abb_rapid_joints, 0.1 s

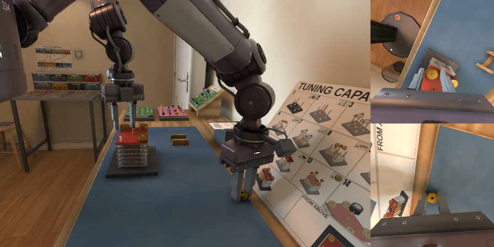R joints 101 19 -134 59 -59 29 -147, 624 -227 876, 0 0 -100, -98 -19 0, 23. L joints 132 12 -130 120 -45 22 -61, 380 47 964, 0 0 -100, 96 28 0, 38. Torso joints 731. Base. Camera 380 -562 1148, 29 91 -29, 96 -29 4
T_ROB_R: MoveAbsJ [100.9,18.8,-133.7,58.7,-58.8,28.8,-146.6], vmax, fine, tool0;
T_ROB_R: g_MoveTo 23.0;
T_ROB_L: MoveAbsJ [132.4,11.9,-130.0,120.5,-45.2,22.2,-60.9], vmax, fine, tool0;
T_ROB_L: g_MoveTo 38.1;
Set_torso [730.8];
Set_base [0.0,0.0,0.0];

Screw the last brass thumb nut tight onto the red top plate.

T_ROB_R: MoveAbsJ [103.9,20.0,-133.2,62.1,-60.3,28.8,-146.8], vmax, fine, tool0;
T_ROB_R: g_MoveTo 1.1;
T_ROB_L: MoveAbsJ [134.1,12.9,-129.0,120.9,-46.1,24.1,-60.5], vmax, fine, tool0;
T_ROB_L: g_MoveTo 46.1;
Set_base [0.1,-0.1,0.0];
